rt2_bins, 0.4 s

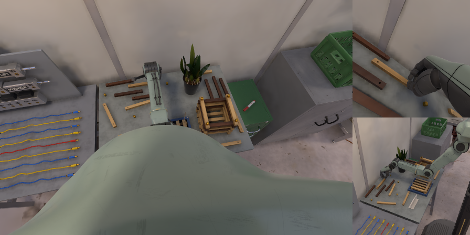R 769 20 53, 0 0 -100, 100 1 0, 6, tips 24 60 143, 27 85 150, 5 85 150, -14 48 80. Base. Camera 91 -12 878, 43 -8 -90, -19 -98 0

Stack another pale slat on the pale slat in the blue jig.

0 126 115 113 128 128 128 240 128 128 128 128 128 128 128 128 128 128 128 128 128 128 128
